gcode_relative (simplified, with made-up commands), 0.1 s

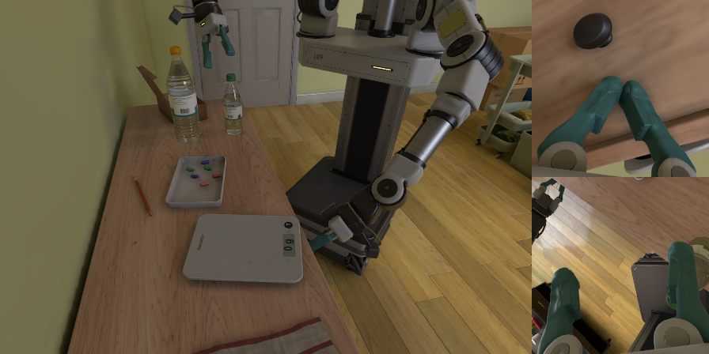R 486 -223 412, 27 48 -83, 3 -87 -49, 72. L 653 155 126, 60 -51 -61, 80 30 53, 0. Camera 1073 337 627, -66 -47 -58, -58 81 1

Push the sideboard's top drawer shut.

T1 G91 G1 X-0.7 Y1.1 Z0.1
T2 G91 G1 X-10.6 Y9.5 Z11.3 A0.0 B0.0 C0.0 S39.4
